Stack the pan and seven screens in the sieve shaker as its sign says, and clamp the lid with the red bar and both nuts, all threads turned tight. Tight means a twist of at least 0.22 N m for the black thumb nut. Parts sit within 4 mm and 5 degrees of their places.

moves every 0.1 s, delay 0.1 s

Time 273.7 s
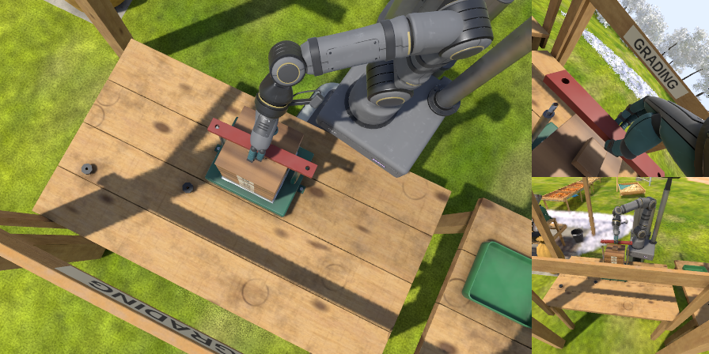C582 R502723299497600493456493411025t512520604i517557605m504558605e590673340

R498507506
hold
R499502500
hold
Rt502514496m499495498
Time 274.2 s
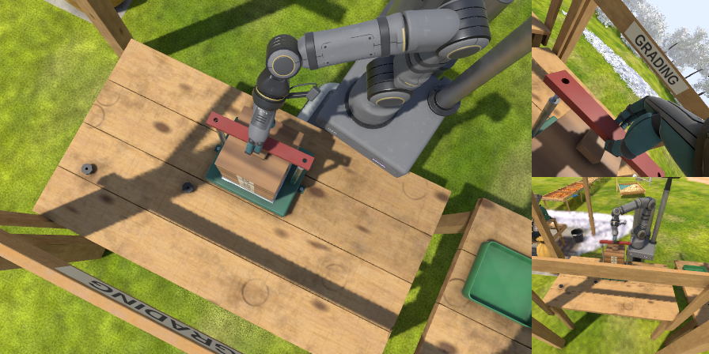C582 R502726303497600494456493411025t512520604i517557605m504558605e589673341

hold
hold
R499501499501501500500
R499503499502501501500
R499505499
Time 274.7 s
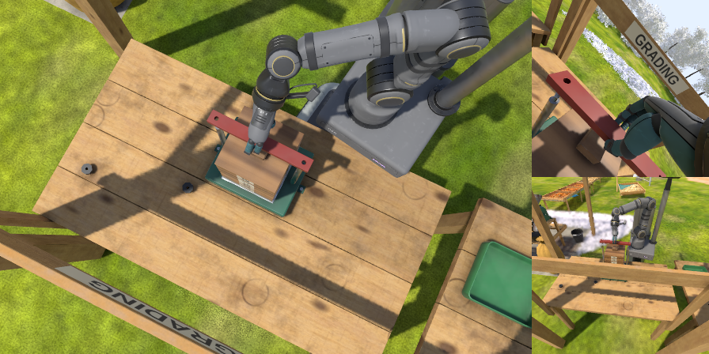C582 R502726303497600494456493411025t513520604i517558605m503558605e589673341

R499506499501501501500
R500507499
R500507499
R500507500
R499499500
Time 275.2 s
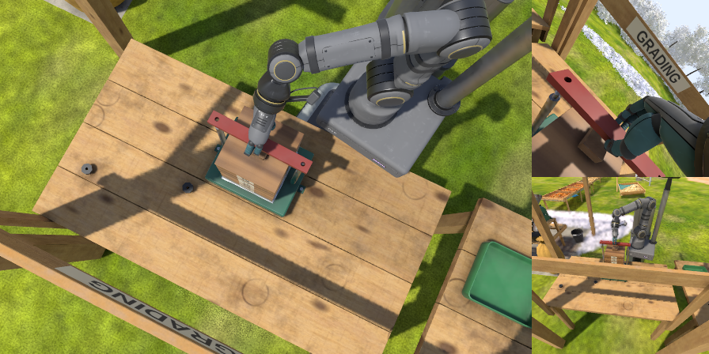C582 R502728303495600495454494411025t513520604i517558605m503558605e589673341

hold
hold
hold
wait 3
R499498500500498500500
R499497500499497500500
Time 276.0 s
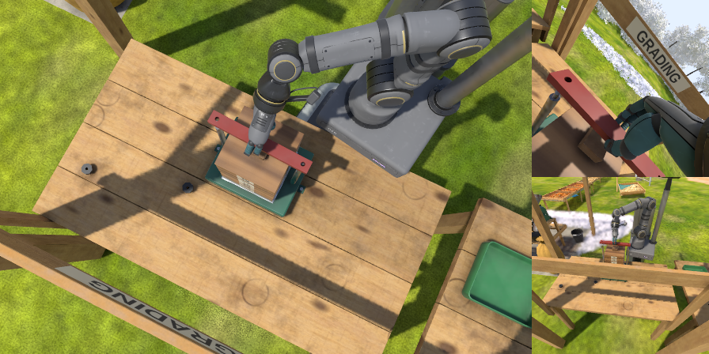C582 R501728303496600496455494411025t513520604i517558605m503558605e589673341

R499499499499496500500
R500502499
R500505499
R500506500
R500506500
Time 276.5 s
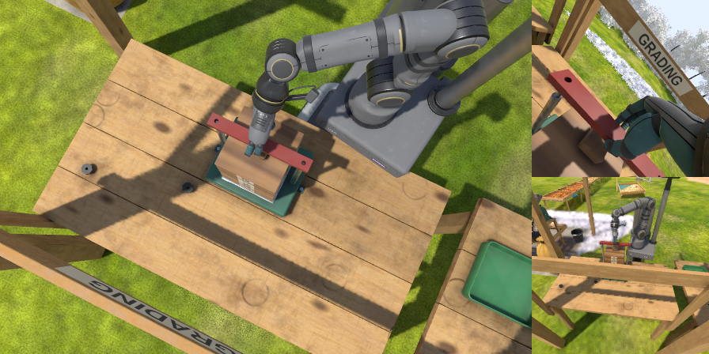C582 R501729303496600494458493410025t513520604i517558605m503558605e588673341

hold
hold
hold
hold
R499502500
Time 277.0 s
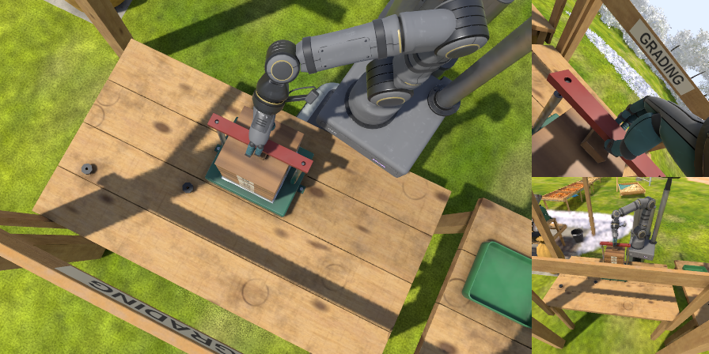C582 R502730303496600494458493410025t513520604i517558605m503558605e588673341

R499506500
R498511500501501500500t500514497i500491498m501496499
R498513500
R499513499
R499511499t500511497i500493498m500496499
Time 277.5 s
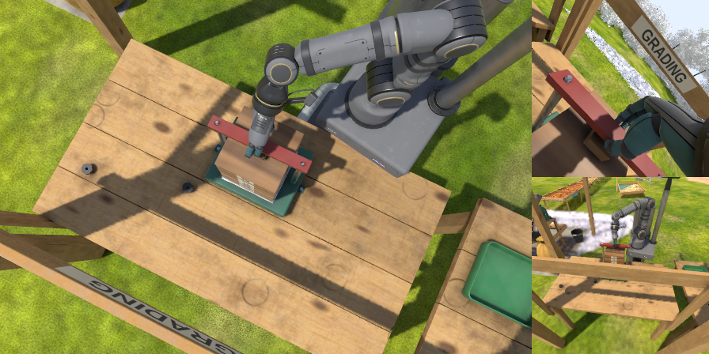C582 R501734303496600495457494410025t513520604i518558605m503558605e587672341

R499508499t500504500i500498500m500499500
R499505500t500499500i500501500m500501500
Rt500498500i500501500
Rt500498500i500502500m500502500
Rt500498500i500502500m500503500
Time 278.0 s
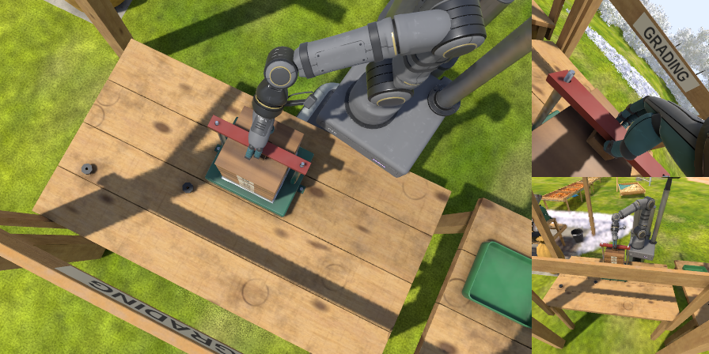C582 R501736303496600495457494410029t513518604i518560606m503560605e586672341

Rt500495500i500506500m500506500
Ri500506500
Rm500504500
hold
hold
hold
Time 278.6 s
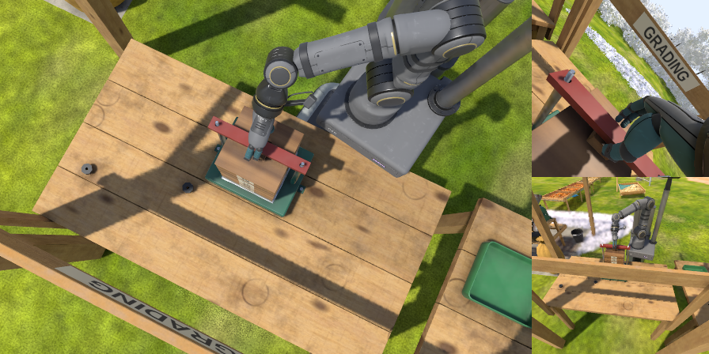C582 R501736303496600495457494410041t512513604i518566606m503566605e586672341

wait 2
R500496500
R499492499t500498500i500501500m500501500
R495487496499501500500
R489484491498503501500t500499500
R480484483497506501500
R471485475496509502500
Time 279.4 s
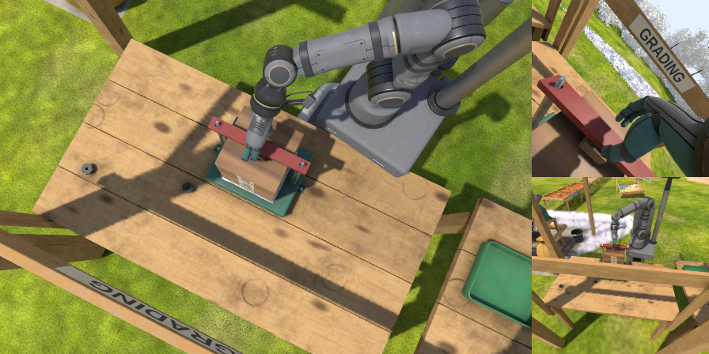C582 R499732301495600494456493411043t512512604i518567606m503567605e586672341

R461490467494513503500
R454495460492515505500
R450500456492517506500
R448502455492518506500
R448506455492518506500
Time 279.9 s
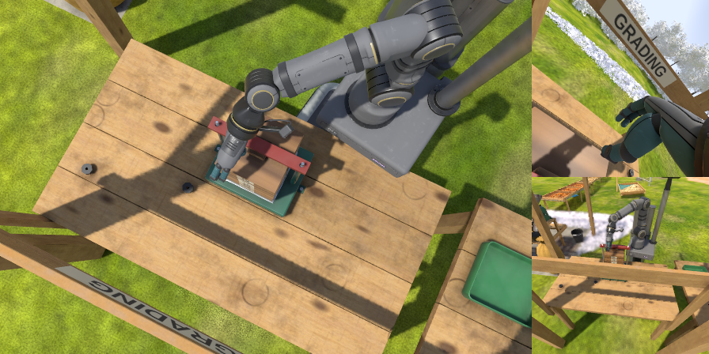C582 R480729285488598487438482423043t512512604i518567606m503567605e572672339

R450512457493517506500
R455522460495515505500
R461532465497514503500
R468545471500514500500
R474555476502515498500
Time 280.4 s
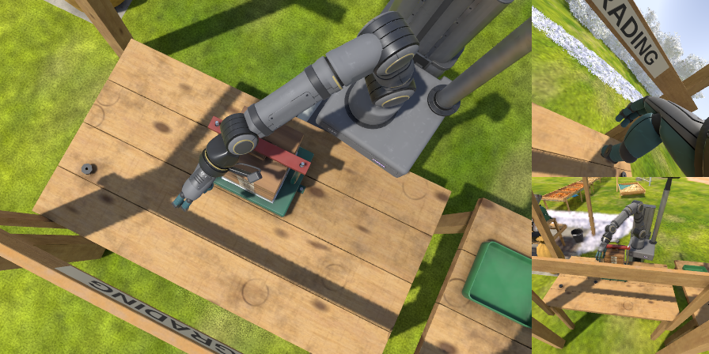C582 R464737271480597484425475438043t512512604i518567606m503567605e557675335

R480563480504516495500
R483567482505517494500
R485568484505518493500
R485568485505518492500
R486568485504518492500
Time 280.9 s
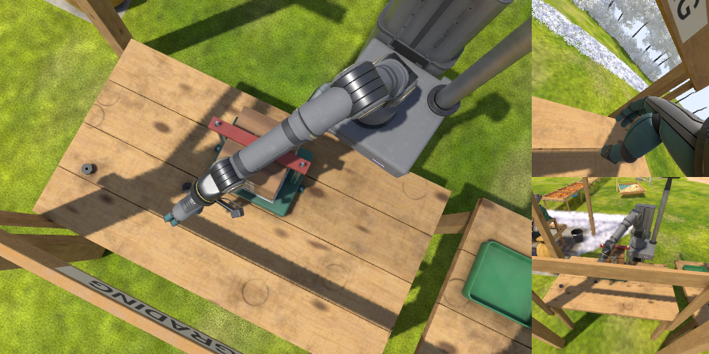C582 R456762263486599493411485456043t512512604i518567606m503567605e547685317

R486567486504517491500
R487562487503516492500
R489553489502514493500
R491541492501511495500
R494528494501507496500
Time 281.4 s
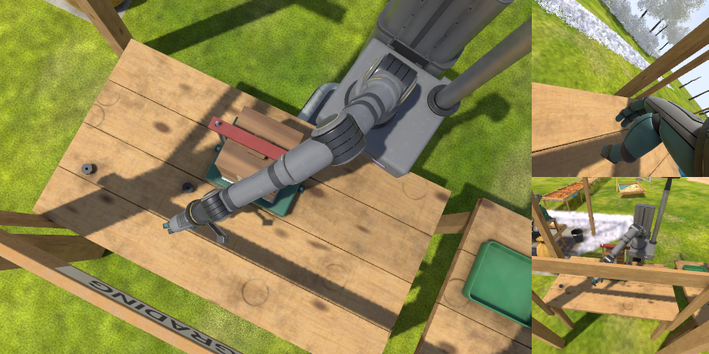C582 R450789258498600500402498479043t512512604i518567606m503567605e539708297

R496516497501504498500
hold
hold
hold
hold
B500498500
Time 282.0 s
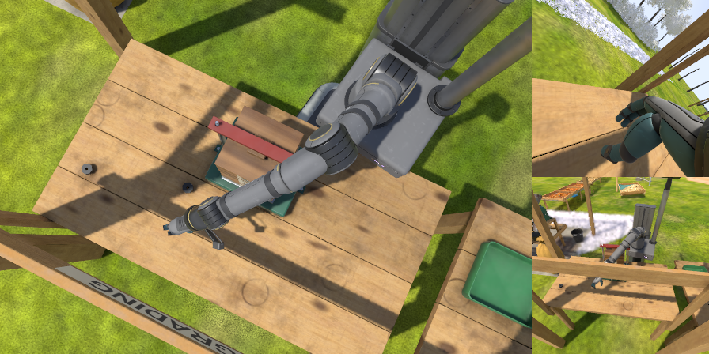C582 R449793257500600500402500482043t512512604i518567606m503567605e538713296

B501490500
B502479500
B504468500
B505459500
B505450500
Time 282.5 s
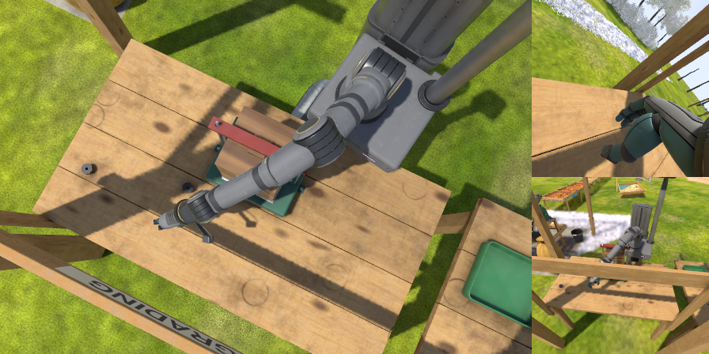C582 R441793262500600500402500482043t512512604i518567606m503567605e531713299

B506443500
B507437500
B507433500
B507430500
B508430501
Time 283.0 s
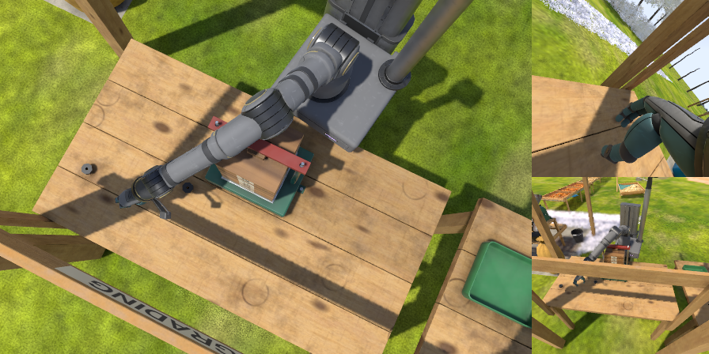C582 R410793279500600500402500482043t512512604i518567606m503567605e499713318

B508432501
R500500500 B507435500
B506440500
B506447500
B505455500
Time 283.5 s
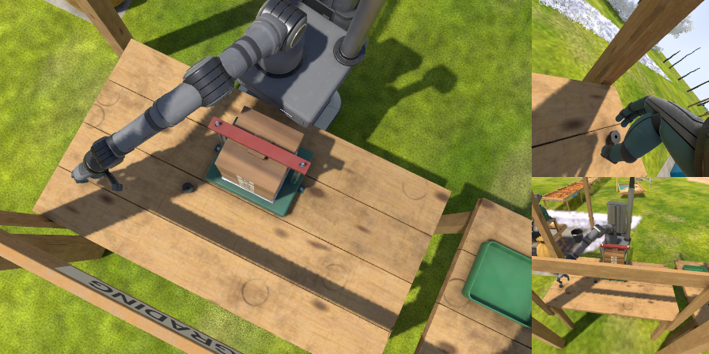C582 R383793294500600500402500482043t512512604i518567606m503567605e475713331

B504464500
B502475500
B501486500
hold
hold
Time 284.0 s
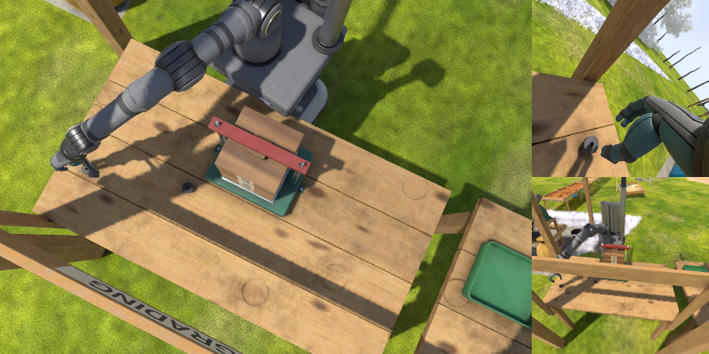C582 R371793301500600500402500482043t512512604i518567606m503567605e460713340

hold
hold
hold
R500505500
R499511501
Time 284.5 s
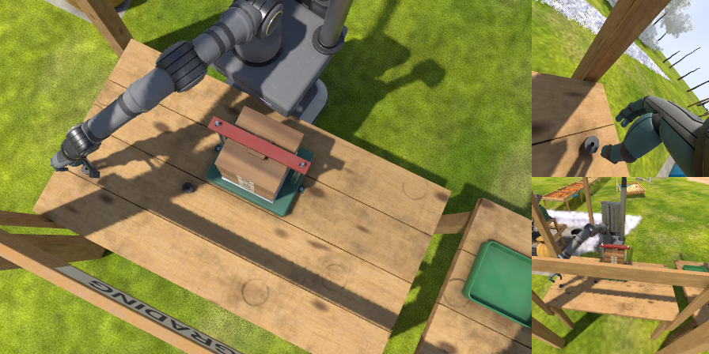C582 R371794301500600500402500482043t512512604i518567606m503567605e460713340

R499522501
R498531502
R498538502
R498540502499501500500
R499538501
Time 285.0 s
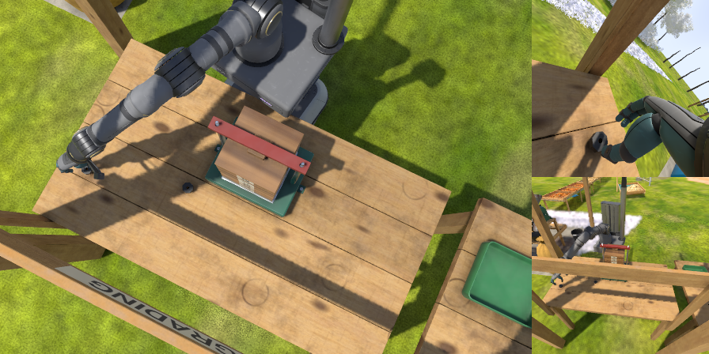C582 R371806301500600500402500482043t512512604i518567606m503567605e457720338

R499532501t500503500i500497500m500497500
R500524501t500505500i500495500m500495500
R500516501t500505500i500495500
R500509500t500505500i500494500m500495500
Rt500504500i500494500m500495500
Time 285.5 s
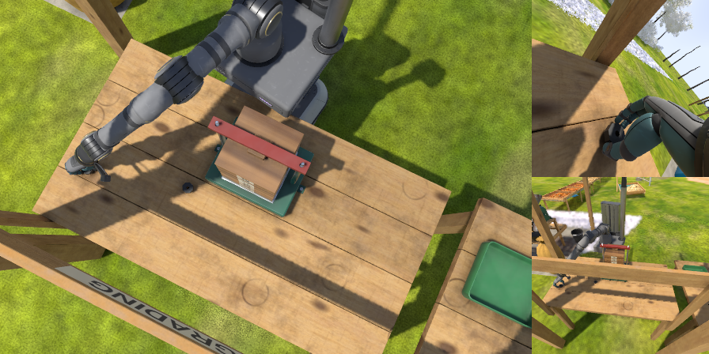C582 R370815301500600500402500483033t512516604i518562606m503562605e456727338

Rt500504500i500494500m500495500
Rt500499500m500495500
Rt500502500m500499500
Rt501507499i500496499
Rt501512498i500494498m500499499
Rt501513497m500498499
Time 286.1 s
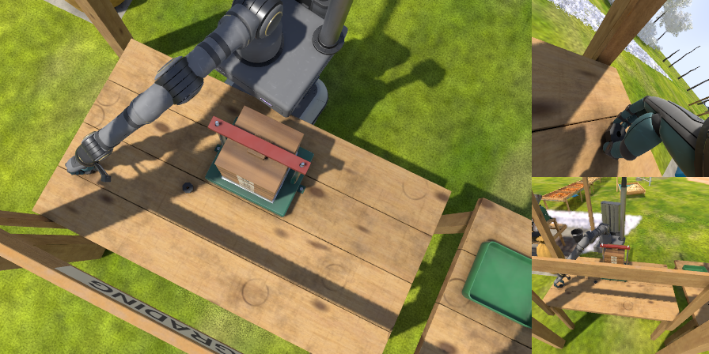C582 R370816301500600500402500483029t512517605i518557606m503558606e456728338

Rt501513498i499492498m500496499
Rt501508498i499494498m500497499
R500497500i499493499
R501493500500499500500
R506485500500498501500t500508499i500494499
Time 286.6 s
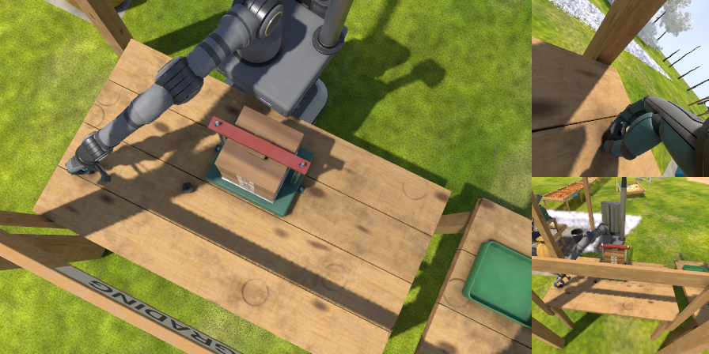C582 R370816301500600500402500483027t513518604i518557605m503558605e456728338

R511477501500496503500
R519468501499494504500
R527461501499491505500
R536455501498488506500
R544451501498485508500t500510498
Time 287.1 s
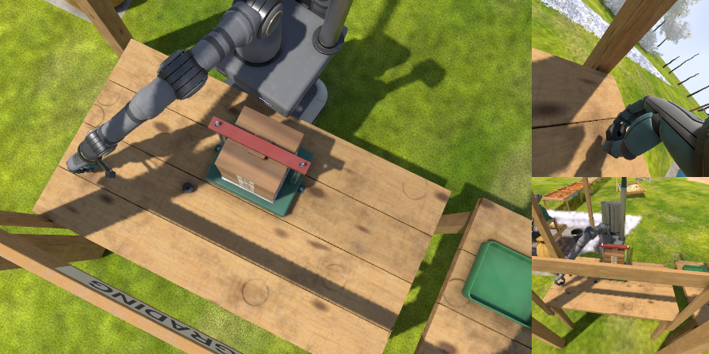C582 R375806302496600499403496477027t513518605i518557606m503558605e460716338

R549449502497484509500t500511498i499493498m501497499
R550449502496483509500t501512497m501496499
R551449502496483508500i499492498
R550449502496483508500
R551448502495483508500
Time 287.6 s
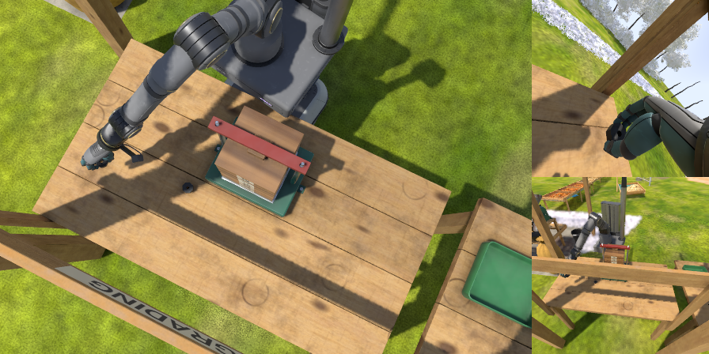C582 R394786302485598492412483457026t512519604i518557606m504558605e474692346

R550448503495483508500
R550448503494483508500
R550449502494483507500
R550449502493483507500
R550449502493483506500
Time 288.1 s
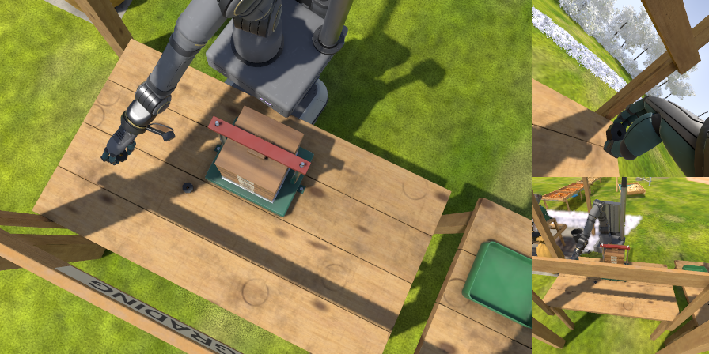C582 R414765302476595480427469439026t513519604i518557606m504558605e488676366

R550449504493482506500
R550450505494481505500
R551452507495480504500
R552453509496479502500
R553456511497478501500
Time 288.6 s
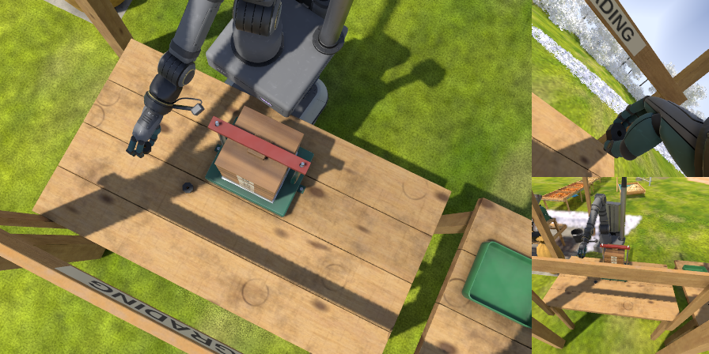C582 R435745303475590465448457426026t513519604i518557606m504558605e497672394

R553458513499477500500
R551462514501477499500
R548466514504478498500
R543472512507480497500
R537477510511482497500e481517518
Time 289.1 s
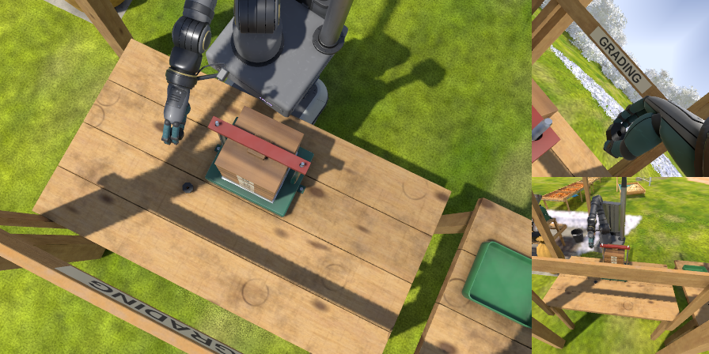C582 R457728308487590458473456414026t513519604i518557606m504558605e494683423

R531484508515484497500e484506504
R526490507518486497500e486497493
R522494505520488497500
R519498504520489498500t500510498i500493498m500497499
R517501503519490499500t500508499i500494499
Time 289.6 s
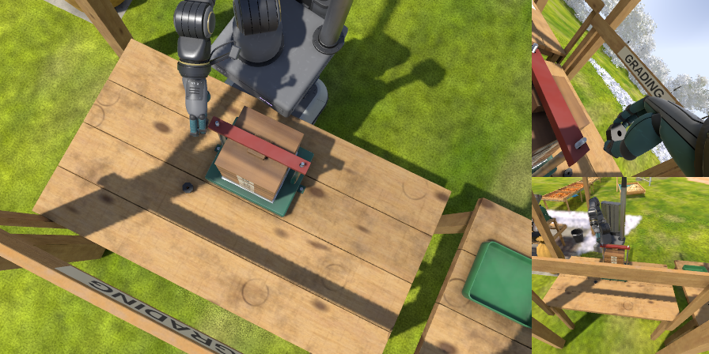C582 R471722312498597475492475403026t513519604i518557606m504558605e488686426

R514505503517492499500
R511507503514494500500
R508508502510495500500
R505507501506497500500
R502507500504498500500
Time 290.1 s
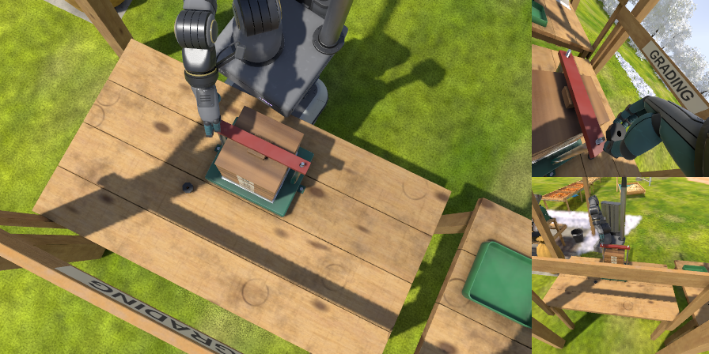C582 R477724314500600498503498400027t513518605i518557606m504558605e485682419

hold
hold
hold
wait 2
R499502500500500499500
R499504500
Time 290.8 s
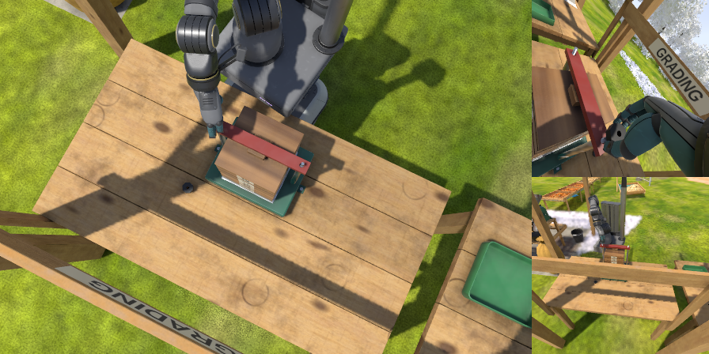C582 R478726314500600501505501400027t513518605i518557606m504558605e485681417

R499506499
R499506499
R499507499
R499507500
R499507500
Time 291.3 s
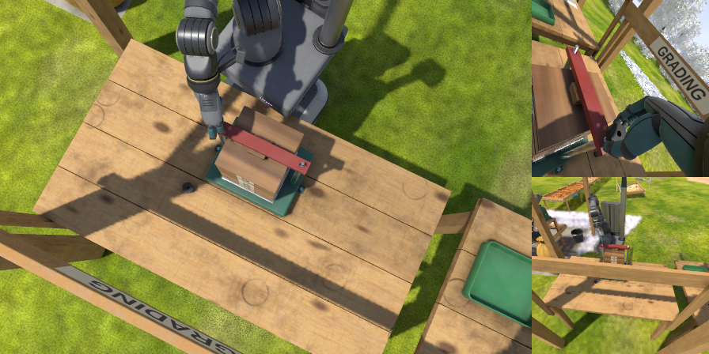C582 R478728314501600501505501400027t513518605i518557606m504558605e485681417

R499507500
R499507500
R499506499
R499504499
hold
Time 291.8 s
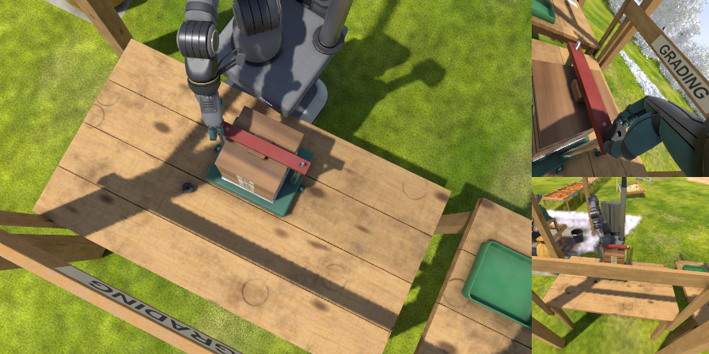C582 R478731314501600501505501400027t513518605i518557606m504558605e485681417

hold
Rt500508499i500496499m500499500
Rt500503500i500498500
Rt500499500i500501500m500501500
Rt500499500m500501500
Rt500498500i500502500m500502500
Rt500498500i500503500m500503500
Rt500495500i500506500m500505500
Rt500494500i500509500m500507500
Rt500497500
hold
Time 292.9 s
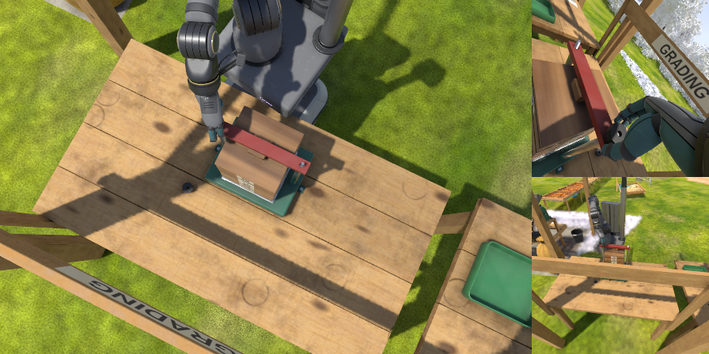C582 R478732314501600501505501400039t512512605i518563606m503564605e485681417

Ri499501499
hold
R500500499
R505498494499500500500
R511497487499500501500
R512497480
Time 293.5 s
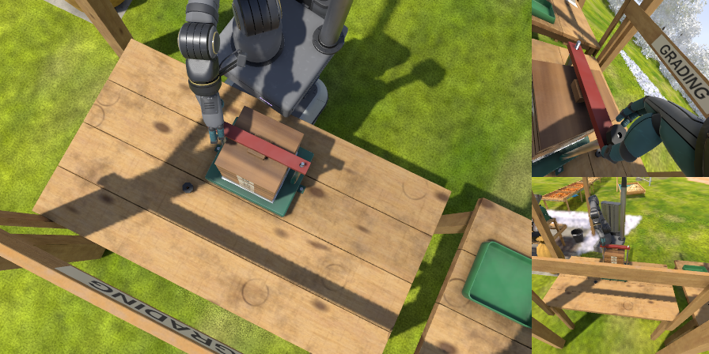C582 R479731314501600501505501400043t512511605i517567605m503567605e485681417

R509498476
R501499475
R492499476t499506499
R483500482t497508499
R476500490t494508499
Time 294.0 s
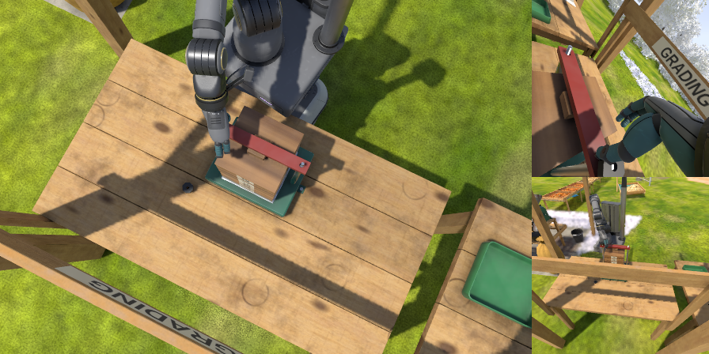C582 R481731305500600500505500400046t519508605i517567605m503567605e486677409

R474501502t492505499
R477501512t491500500
R486501520t492496500e493509519
R495501524t495493500
R505501522t498491501
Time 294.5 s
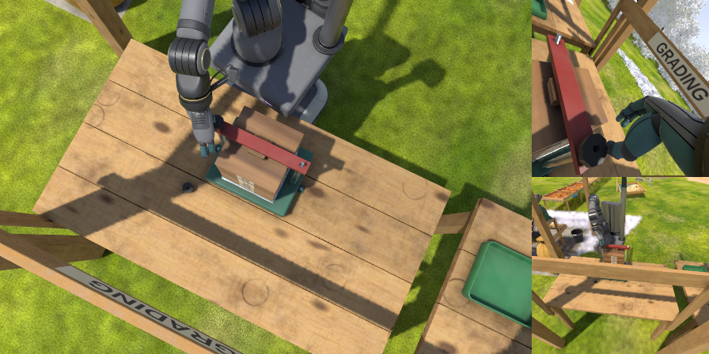C582 R473731308500600500505500400035t508519603i517567605m503567605e484678410

R514501517t501490501
R520500508t503491501
R523500498t506493501
R519500488t509497501
R513501481t510502501
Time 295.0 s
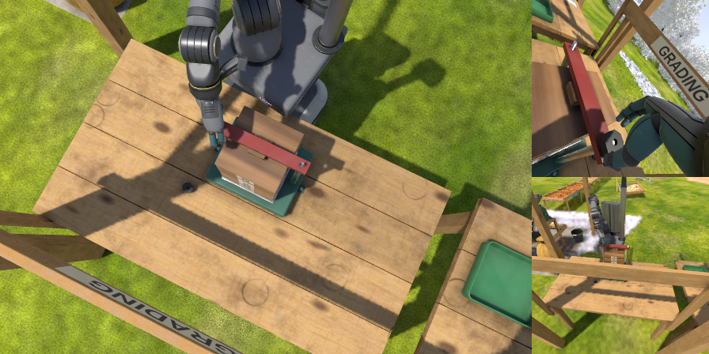C582 R480731311500600500505500400052t508502604i517567605m503567605e486679414

R502501477t508507501
R492501477t505510501
R482500484t501512500
R476500492t497513500
R475501503t492509500
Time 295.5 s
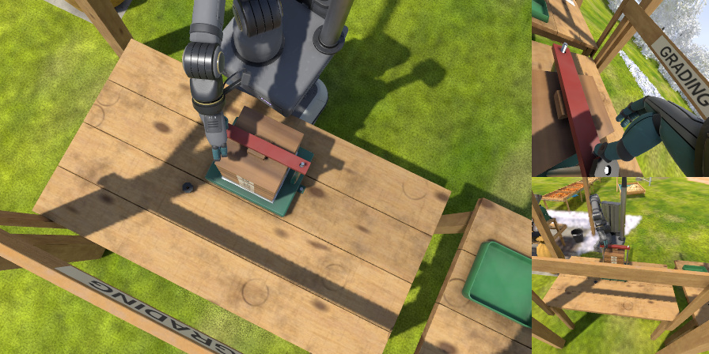C582 R479731304500600500505500400044t522510604i517567605m503567605e486677407

R478501513t490503500
R487501520t491498500
R496501524t492493500
R507501522t495489501
R516501517t499487501
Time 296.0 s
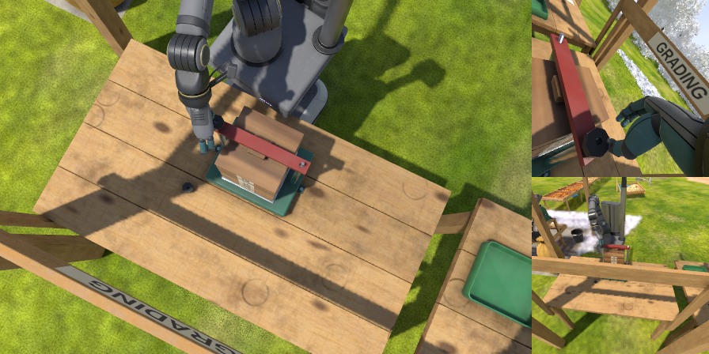C582 R473731309500600500505500400032t509522603i517567605m503567605e485678410

R521501507t503487501
R523501497t508490501
R519501487t510495501
R512501480t511501501
R501500477t509506501
